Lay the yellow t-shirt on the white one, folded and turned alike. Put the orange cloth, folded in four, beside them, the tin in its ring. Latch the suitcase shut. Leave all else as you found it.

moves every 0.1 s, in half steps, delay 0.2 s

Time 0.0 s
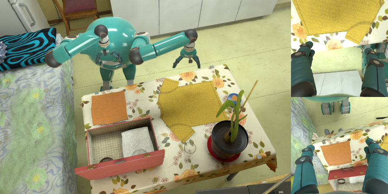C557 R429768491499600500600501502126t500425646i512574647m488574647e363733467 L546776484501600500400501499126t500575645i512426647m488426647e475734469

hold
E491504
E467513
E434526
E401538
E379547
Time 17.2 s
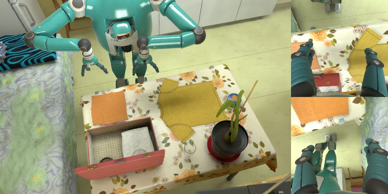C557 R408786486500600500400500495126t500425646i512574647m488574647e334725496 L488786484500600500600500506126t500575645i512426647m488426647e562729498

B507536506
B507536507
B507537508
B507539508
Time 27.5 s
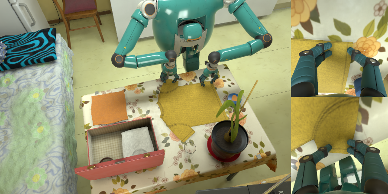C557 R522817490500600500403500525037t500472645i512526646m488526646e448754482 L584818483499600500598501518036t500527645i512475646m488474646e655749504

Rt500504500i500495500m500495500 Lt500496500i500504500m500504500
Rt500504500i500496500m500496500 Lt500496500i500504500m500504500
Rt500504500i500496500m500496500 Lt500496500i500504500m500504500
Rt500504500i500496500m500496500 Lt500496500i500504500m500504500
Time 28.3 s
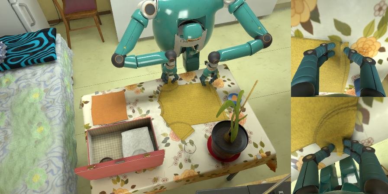C557 R522817490500600499403500525020t500479645i512516646m488516646e448755482 L584818484500600500598500518018t500518645i512483646m488482646e655749504

Rt500506500i500495500m500495500 Lt500495500i500506500m500506500
Rt500506499i500495500m500495500 Lt500495500i500506500m500506500
Rt500501499i500495500m500496500 Lt500496500
Rt500499500i500495500m500496500 Lt500496500i500506500m500506500
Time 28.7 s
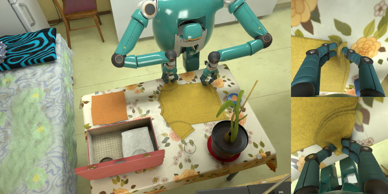C557 R522817490501600499403501524011t500483646i512511647m488512646e448754482 L583818483499600500598501518009t500513645i512487647m488486647e655749504

Ri500495500m500496500 Lt500496500i500506499m500506499
Ri500496500m500496500 Lt500495500i500506499m500506499
Ri500495500m500496500 Lt500495500i500506500m500506500
Ri500495500m500496500 Lt500499499i500502499m500502499
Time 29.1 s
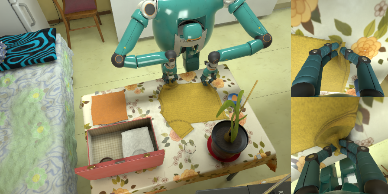C557 R522817490500600499403501525006t500483645i512505646m488507646e448754482 L583818483499600500598501518002t500510646i512491647m488490647e655749504

Rm500496500 Lt500487494i500511495m500511495
Rm500496500 Lt500476486i500520490m500520490
Rt500511496i500493496m500494497 Lt500469480i500527486m500526486
Rt500522490i500485491m500486492 Lt500470481i500526486m500525487
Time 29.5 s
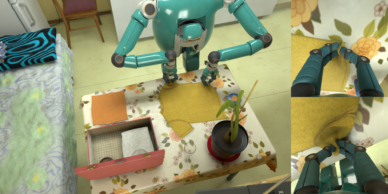C557 R522817490500600499403501525002t500483646i512501647m488503646e448754482 L583818483499600500598501518000t500508646i512492647m488491647e655749504

Rt500531483i500479486m500480487
Ri500480488 L502506500
Rt500528484m500482489
R498506500
L500506498
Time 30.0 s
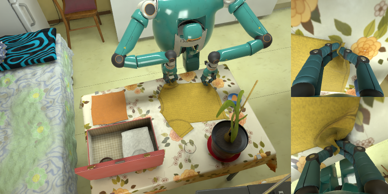C557 R522817490501600499403501525000t500486644i512498645m488500645e448755482 L583818483499600500598501518000t500507645i512492647m488493647e655749504

R498504500t500527485
L500506500
R500504500 L500506500
hold
R500504500 L498506500
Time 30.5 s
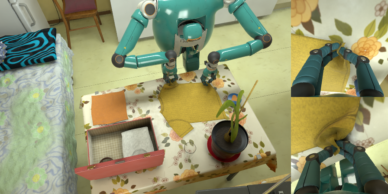C557 R522817490500600499403500525000t500487644i512499645m488500645e448755482 L583818483499600500598501518000t500507645i512492647m488493646e655749504

hold
R500504500
L500506500
R500504500
L498506498
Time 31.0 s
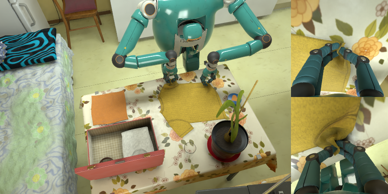C557 R523817490500600499403500525000t500487644i512499645m488500645e449755481 L582818483500600500598501518000t500507645i512492647m488493646e655750504

R500504500
hold
R500504500 L500506500
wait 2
R500490498 L500500500
R501476496502498500500 L500496498
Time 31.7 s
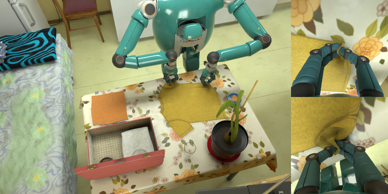C557 R523817490500600499403500525000t500487644i512499645m488500645e449755481 L582818483500600500598500518000t500507645i512492647m488493646e654750504

R501470494 L503492496502500500500
R501470492502496500500e501476484 L503488496
R502470490504496499500 L501488496504500501500
R502470488504496499500 L501488496
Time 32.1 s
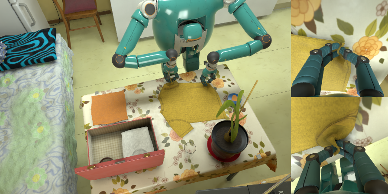C557 R523812489500600500403500523000t500487644i512499645m488500645e449751479 L582816483499600501598500518000t500507645i512492647m488493646e654749503

R503472486504494499500 L501488494504500501500
R503472482506492499500 L501488492506500501500
R504474478506492499500 L500490492506500499500
R504474476506492499500 L500490492506502499500
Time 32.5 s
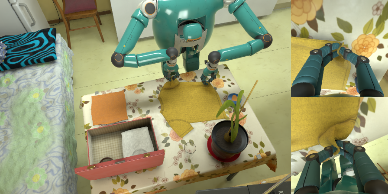C557 R524805486501600503402500519000t500487644i512499645m488500645e449746476 L583813482499600504598500518000t500507645i512492647m488493646e654747502

R504476476506492499500 L501490492508502501500
R505478474506490499500 L504490491508500501500
R505480472506488499500 L502492488508500501500
R506482471509488498500 L500492488508502501500
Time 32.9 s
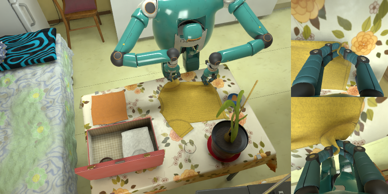C557 R525800481501600508401500513000t500487644i512499645m488500645e450742474 L583811480499600509598500518000t500507645i512492647m488494646e654745501

R506484469509488498500 L502492488508502501500
R506486469509488498500 L502492488510502502500
R506488469508488500500 L503494486510502502500
R506490467508486500500 L503496486510502502500
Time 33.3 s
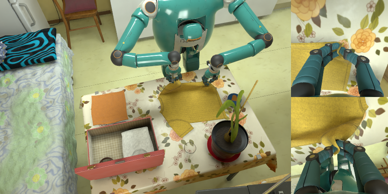C557 R526796474502599514400501503000t500487644i512499645m488500645e451739472 L583809477498599515599500517000t500507645i512492647m488494646e653744499

R507492465509486498500 L503496486510500502500
R506494467509488498500 L503496486510500502500
R506496467507488497500 L503498486510502502500
R506500469507486497500 L502500488508502501500
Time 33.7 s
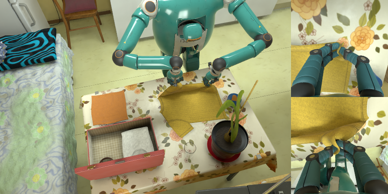C557 R527794467501598521400503493000t500487644i512499645m488500645e454737469 L584808474496597523599500516000t500507645i512492647m488494646e651743497

R504502480 L501500492
R501500492502498500500
R500500500
hold
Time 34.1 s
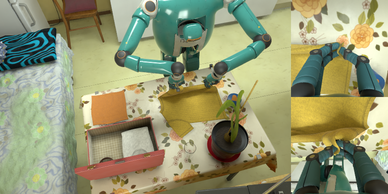C557 R528793461501597525401504486000t500487644i512499645m488500645e457737468 L584808472496596527599500515000t500507645i512492647m488494646e650743496

hold
hold
hold
R501502492504498501500 L500500498506500499500
R503506482508494500500 L501502496512502500500
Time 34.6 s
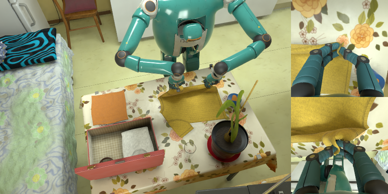C557 R528793461501597525401504486000t500487644i512499645m488500645e457737468 L584808472496596527599500515000t500507645i512492647m488494646e650743497

R504508478511494498500 L501504492514502503500
R504508480511494498500 L501502492514500503500
R505510483510494500500 L501502494512500502500
R505512483510494500500 L501504494512500502500
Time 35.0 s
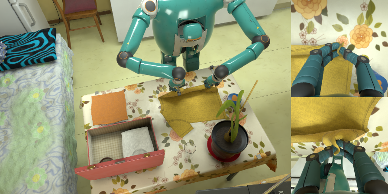C557 R529795457500595532402506483000t500487644i512499645m488500645e460738467 L584808471495593537599500514000t500507645i512492647m488494646e647743495

R503512484510494500500 L503506496514500501500
R503512484510494500500 L503504496514502501500
R503514484510494500500 L501506494512502502500
R505516485510494500500 L501506494512500502500
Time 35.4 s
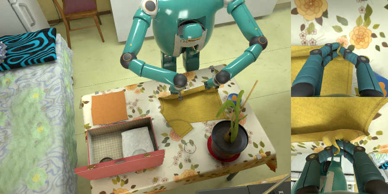C557 R530798453499591541403508478000t500487644i512499645m488500645e465739465 L585809470494588547599500514000t500507645i512492647m488494646e643744493

R503518486510494500500 L501506496512500502500
R502518488510494500500 L503506496512502502500
R502520488510494500500 L503508496514502501500
R504520491510494500500 L503510496514500501500
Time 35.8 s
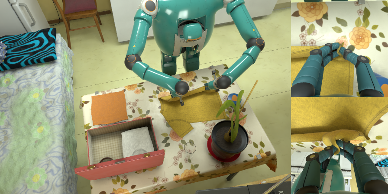C557 R531801451497588547404510475000t500487644i512499645m488500645e471741464 L585810470493584554599500513000t500507645i512492647m488494646e639746492

R504522491510494500500 L501510496512500502500
R502524490508494500500 L501508496512502502500
R501524492508494500500 L501508496512502500500
R501524492511494498500 L501510496512500500500
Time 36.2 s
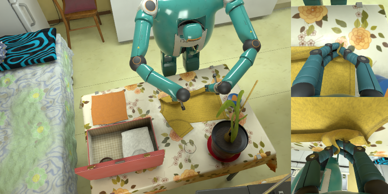C557 R531806449495584554405512472000t500487644i512499645m488500645e478743463 L585812469492578562599500512000t500507645i512492647m488494646e634747490

R501526492511494498500 L501510496512500502500
R503526496508494500500 L502510498512500502500
R500516498506496501500
L500502500502502500500
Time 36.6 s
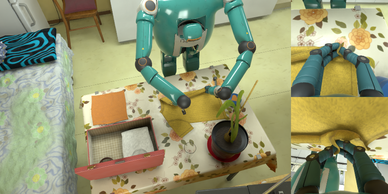C557 R532811447493580560406516469000t500487644i512499645m488500645e485746463 L585814468491571569599500512000t500507645i512492647m488494646e627749489

R500500500
hold
Lt500472482i500525487m500522488
Lt500483489i500515492m500512493
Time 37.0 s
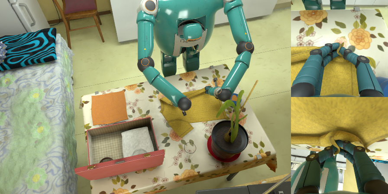C557 R532812447493579561407516468000t500487644i512499645m488500645e487746464 L585814468492571570599500512000t500507645i512492647m488494646e626749489

L500500498t500505498i500494498m500492499
Lt500522501i500480500m500478501
Lt500525501i500477500m500475501
Li500481501
Lt500508500i500492500m500492500
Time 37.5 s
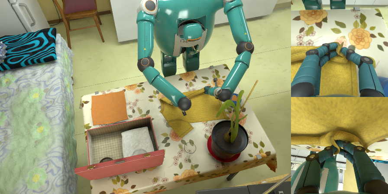C557 R532812447493579561406516468000t500487644i512499645m488500645e487746463 L585814468492571570599500512028t500523645i512478646m488478647e626749489

hold
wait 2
L500498498
hold
hold
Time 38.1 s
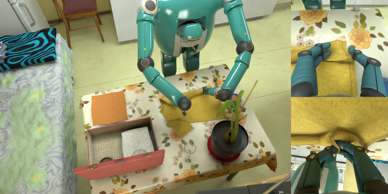C557 R532812447493579561406516468000t500487644i512499645m488500645e487746463 L585814468492571570599500512045t500532645i512470647m488470647e626748489

L500500498
hold
L500498498
L500498498
L501496492496500499500
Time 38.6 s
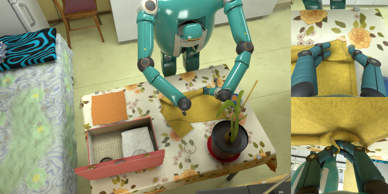C557 R532812447493579561406516468000t500487644i512499645m488500645e487746463 L586813468492571570599500512045t500532645i512470647m488470647e625748488

L501494484490500498500
L502494480488500498500
L503494482488500498500
L501492482488500500500
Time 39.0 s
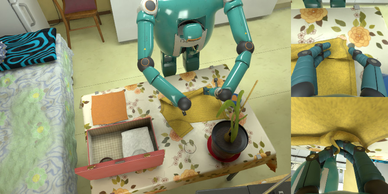C557 R532812447493579561406516468000t500487644i512499645m488500645e487746463 L586812465492574567599500512045t500532645i512470647m488470647e626747488

L501492482490500500500
L501494482490500498500
L501492482488500498500e511484496
L503486482484500499500e523478498
